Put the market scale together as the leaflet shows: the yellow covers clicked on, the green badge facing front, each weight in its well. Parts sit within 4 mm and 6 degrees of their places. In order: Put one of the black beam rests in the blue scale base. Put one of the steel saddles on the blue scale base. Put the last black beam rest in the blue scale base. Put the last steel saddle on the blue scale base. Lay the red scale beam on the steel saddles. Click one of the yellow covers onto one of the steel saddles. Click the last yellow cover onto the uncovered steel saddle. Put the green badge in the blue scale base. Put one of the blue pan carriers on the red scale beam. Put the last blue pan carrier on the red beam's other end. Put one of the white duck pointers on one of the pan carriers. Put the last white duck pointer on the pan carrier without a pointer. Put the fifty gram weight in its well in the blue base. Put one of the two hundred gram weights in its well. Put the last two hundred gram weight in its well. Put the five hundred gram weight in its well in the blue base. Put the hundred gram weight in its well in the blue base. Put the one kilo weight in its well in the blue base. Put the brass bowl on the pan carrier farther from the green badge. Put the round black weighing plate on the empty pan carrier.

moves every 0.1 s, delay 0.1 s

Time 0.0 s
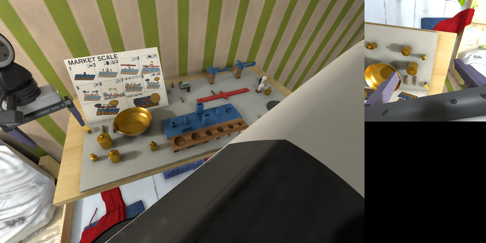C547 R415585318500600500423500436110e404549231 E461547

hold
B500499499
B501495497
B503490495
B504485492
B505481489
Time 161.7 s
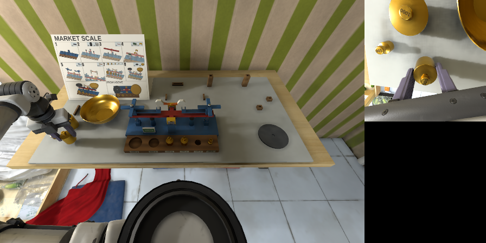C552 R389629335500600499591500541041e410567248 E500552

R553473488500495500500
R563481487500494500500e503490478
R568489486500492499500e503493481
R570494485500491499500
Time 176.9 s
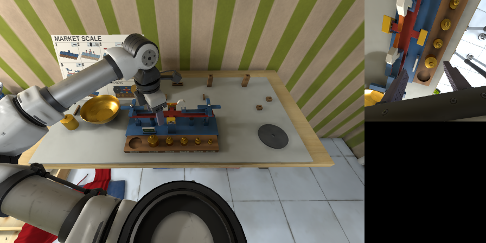C552 R471604341501600500551500414070e413560269 E500552

R431501512500512501500e496498475
R432502512500513501500
R432504512500513501500
R432504512500513501500
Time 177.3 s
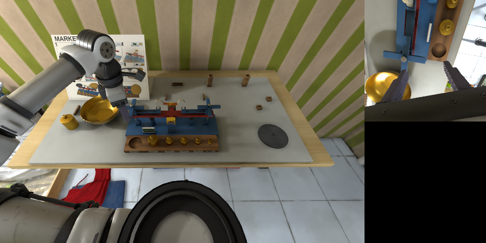C552 R443605345501600500535499406070e412561261 E500552

R432504512500512501500
R432504513500512500500
R433505513501511500500
R432506513501510501500
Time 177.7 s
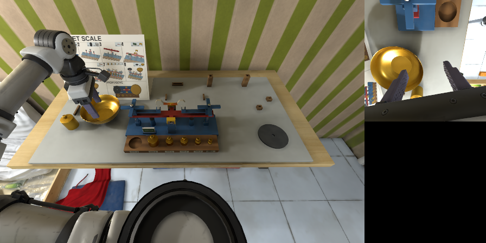C552 R416606350502600499519499402070e411564261 E500552

R433508513500509502500
R433510513500509502500
R438517513500508501500
R445523511500506501500
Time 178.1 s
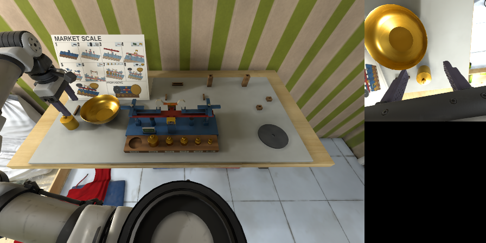C552 R389610354501600499506499400070e413565270 E500552

R463528509500504501500
R481528505
R493519503
hold
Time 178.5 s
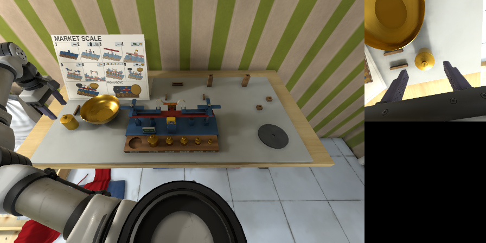C552 R376620357501600499501499400070e414569276 E500552

hold
hold
R500509501
R500519502
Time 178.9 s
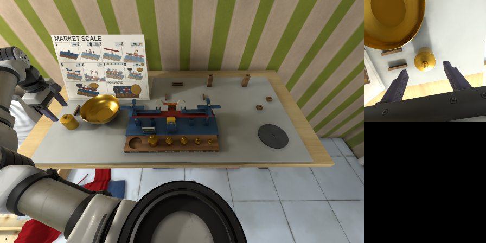C552 R375621357500600499501499400070e414570276 E500552

R500526501
R500525501
R500523500
R500520500
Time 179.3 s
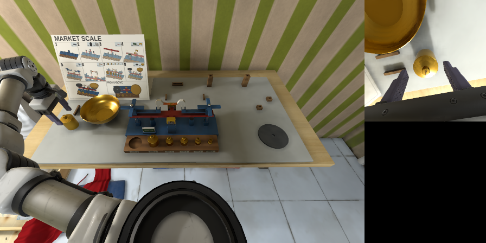C552 R375632357500600499501499400070e414575276 E500552

R500513500
hold
R500500500
R500500500501500500460
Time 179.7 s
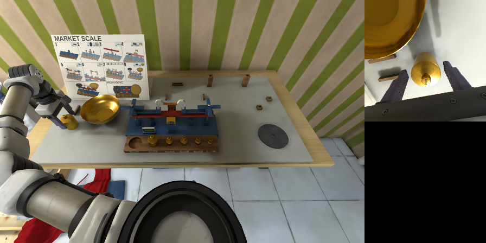C552 R375635357500600499501499400070e414576276 E500552

R500500500501500500460
R500500500500500500460
hold
R500500501500500500460
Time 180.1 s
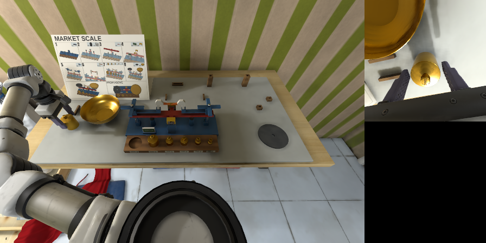C552 R375635357500600499501499400052e413577275 E500552

R500500501500500500490
R500500501500500500490
R500500501500500500490
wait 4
R501489500
R502476500500498500500
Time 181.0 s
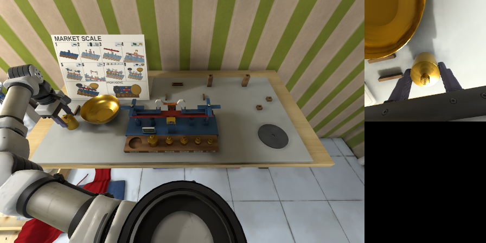C552 R375635357501600499502499400051e413576275 E500552

R505459499500494500500
R511447496501490500500
R519448493501487501500
R528458490500485501500
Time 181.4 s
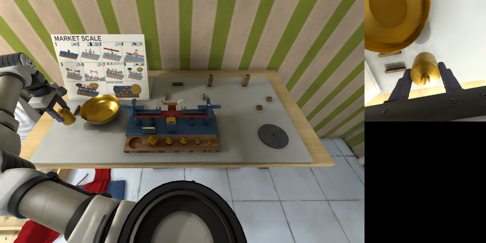C552 R378620356500600500511500401051e413568272 E500552

R539471487500482500500
R547480484500479499500e495497474
R554490482500476499500e496500471
R559498481500473499500e497501472
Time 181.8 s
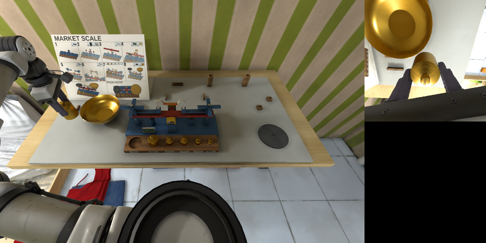C552 R394611351500600500537500407051e411566262 E500552

R561507480500471500500e497504475
R562510480500470500500e498504480
R561513480500471499500
R561515480500473499500
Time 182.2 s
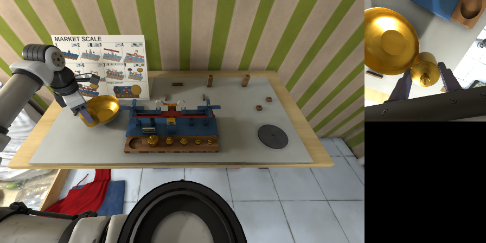C552 R418614343499600500570500428051e410567253 E500552

R560514480500475499500
R560514480500478499500
R553512482500483499500
R545512486500488500500
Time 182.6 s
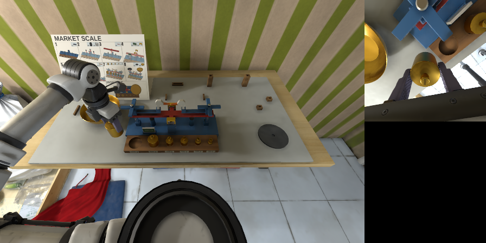C552 R442620335500600500589500455051e410568250 E500552

R530513491500493500500
R517513495
R506507498500499499500
R502501499
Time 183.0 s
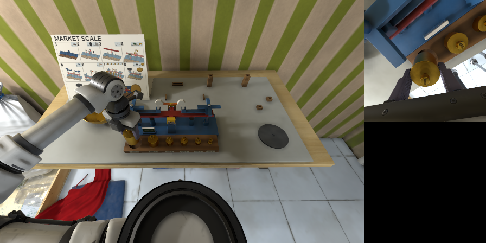C552 R453626332500600500593500463051e410570252 E500552

hold
hold
hold
R500501499
R500505499501500499500
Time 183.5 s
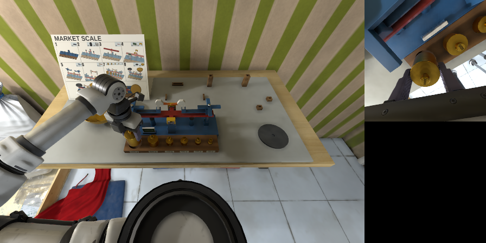C552 R453627332500600500593500463051e410570252 E500552

R500505499
R500502499
R500500499
R500501500
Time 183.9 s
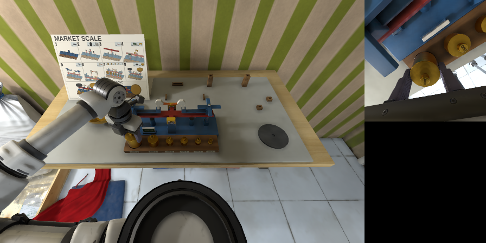C552 R453630332501600501593499463051e410572251 E500552

R500504500
R500507500
R501504499
hold
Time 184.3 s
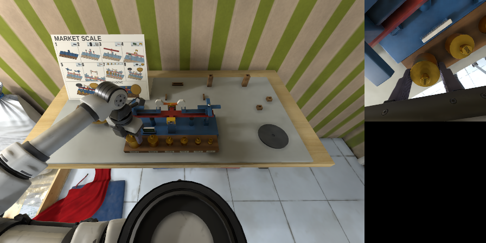C552 R453632332501600501593499463051e410573251 E500552

R500498500
hold
hold
R500501500500500500513
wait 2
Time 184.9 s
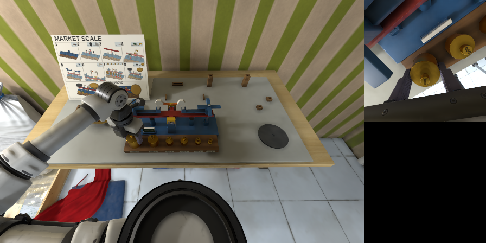C552 R453633332501600500593499463051e410573252 E500552

hold
hold
hold
hold
hold
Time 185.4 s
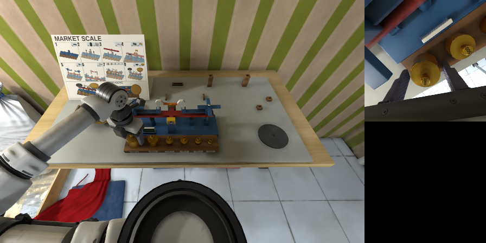C552 R453633332501600500593499463064e410573251 E500552

R500491500
R500481500e500496500
R500474500e500490499
R499474500500501500471e500490499
R491476504501505502500e501487500
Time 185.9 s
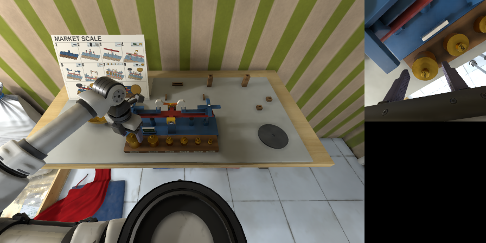C552 R453625332501600501593499463064e410570251 E500552

R482479510502510504500
R468487518504518508500
R456493526507527511500
R449500530510533513500
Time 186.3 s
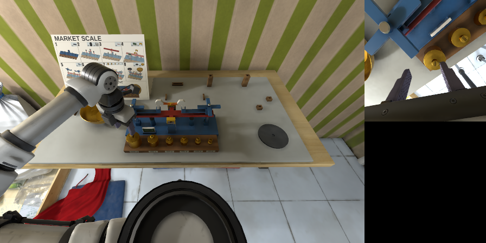C552 R441618338493599507581510442036e410566251 E500552

R448504532513536513500
R450506531513533511500
R455506528512528509500
R466508521508518505500
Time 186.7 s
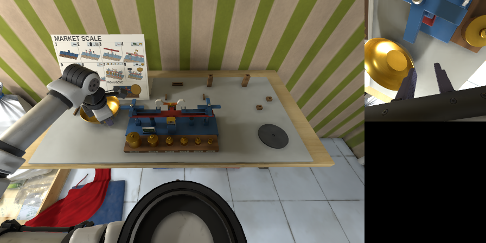C552 R424620349486596526549529418035e410572246 E500552

R478509514505510503500
R490507507
hold
hold
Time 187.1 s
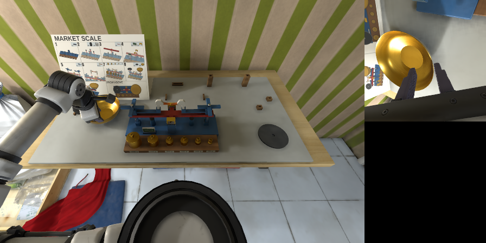C552 R416622354486593533537536414035e410575245 E500552

R500500500
hold
R500505500
R500514500
R500522500
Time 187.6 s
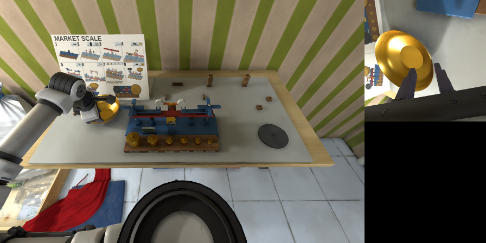C552 R416625354486593534537536415035e410576245 E500552

R500524501
R500518501
R500509500
hold
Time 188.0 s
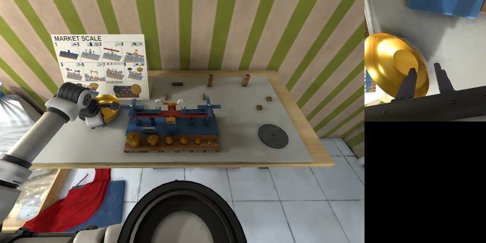C552 R416632354486593534537536415035e410579245 E500552

hold
R500500500500500500465
hold
hold
hold
